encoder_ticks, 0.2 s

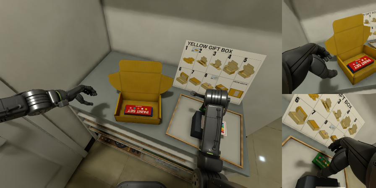R joints 10 0 11 111 -20 -81 24, 512 -335 882, 10 -7 -99, 77 -63 12, 72, tips 13 -3 105, 18 81 105, 4 82 105, -10 82 102, -23 81 89. L joints 94 78 -121 121 43 -12 74, 473 221 960, 9 -54 -84, -97 13 -19, 35, tips 13 -15 105, 18 -63 105, 3 -63 105, -10 -64 102, -23 -66 92. Torso joints 757. Base. Camera 129 2 1421, 63 0 -78, 0 -100 0
2164,2053,2177,3313,1819,1127,2316,72,13,-3,105,18,81,105,4,82,105,-10,82,102,-23,81,89,3112,2940,674,3424,2543,1911,2886,35,13,-15,105,18,-63,105,3,-63,105,-10,-64,102,-23,-66,92,757,0,0,2048

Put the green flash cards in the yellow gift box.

2216,2091,2254,3197,1849,1126,2326,72,13,-3,105,18,82,105,4,82,105,-10,82,102,-24,83,89,3113,2939,673,3424,2544,1911,2886,36,13,-15,105,18,-63,105,3,-64,105,-10,-63,102,-23,-66,92,756,0,0,2048
